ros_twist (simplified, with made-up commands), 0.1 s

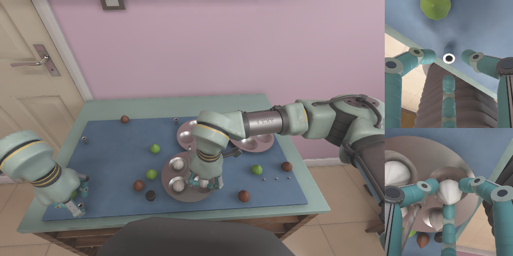R 390 -9 70, 3 4 -100, -99 12 -3, 30, tips 0 -24 147, 21 11 146, -20 11 146. L 300 351 64, 0 0 -100, 97 -26 0, 38, tips 0 27 146, 24 -14 146, -24 -14 147. Base. Camera 105 8 597, 69 5 -72, 7 -100 0

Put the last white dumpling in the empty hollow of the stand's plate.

right_twist: {linear: {x: 0.006, y: -0.005, z: -0.007}, angular: {x: 0.00, y: 0.00, z: 0.00}}
right_gripper: {position: 0.027}
right_thumb: {thumb_x: 0.000, thumb_y: -0.016, thumb_z: 0.008}
right_index: {index_x: 0.020, index_y: 0.010, index_z: 0.010}
right_middle: {middle_x: -0.010, middle_y: 0.010, middle_z: 0.010}
left_twist: {linear: {x: 0.004, y: 0.003, z: -0.041}, angular: {x: 0.00, y: 0.00, z: 0.00}}
left_gripper: {position: 0.030}
left_thumb: {thumb_x: 0.000, thumb_y: -0.016, thumb_z: 0.000}
left_index: {index_x: -0.014, index_y: 0.007, index_z: 0.000}
left_middle: {middle_x: 0.012, middle_y: 0.006, middle_z: 0.000}
cmd_vel: {linear: {x: 0.000, y: 0.000}, angular: {z: 0.00}}
